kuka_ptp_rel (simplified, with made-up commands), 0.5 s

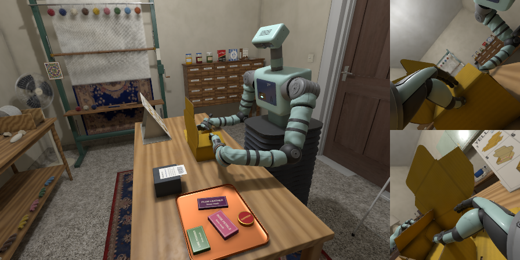R joints 10 13 -1 96 117 -56 14, 476 -106 79, 0 100 0, 99 0 11, 71, tips 23 -1 105, 18 82 106, 7 84 105. L joints 31 28 -10 82 143 -91 -54, 479 111 93, 1 -78 -63, -1 63 -78, 34, tips 13 -22 104, 17 -68 107, 4 -70 104. Torso joints 213. Base. Camera 788 999 576, -22 -90 -39, -96 26 -6

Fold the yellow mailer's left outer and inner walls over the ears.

R: PTP_REL {A1 0.04, A2 -0.01, A3 -0.04, A4 -0.01, A5 -0.09, A6 0.05, A7 0.03}
R: GRIP(72.1)
L: PTP_REL {A1 4.25, A2 5.60, A3 -7.64, A4 7.86, A5 -16.09, A6 5.06, A7 11.55}
L: GRIP(52.7)
L: SET_thumb({thumb_x -1.3, thumb_y 24.6, thumb_z 1.2})
L: SET_index({index_x 1.1, index_y -11.3, index_z -1.5})
L: SET_middle({middle_x 0.0, middle_y -5.1, middle_z 1.2})
